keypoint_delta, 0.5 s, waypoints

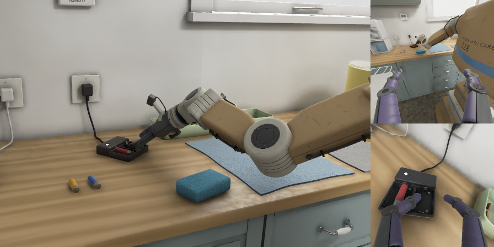R -115 381 1076, -69 57 44, 38 -22 90, 47, tips 0 -32 146, 0 32 147. L 353 193 246, -23 23 94, 97 1 24, 126, tips 0 75 146, 0 -74 147. Camera 411, 1 29 96, 100 -4 0

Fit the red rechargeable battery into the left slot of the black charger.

R470500481499502495502500503t500498500i500501500 L500500500500500500500500500
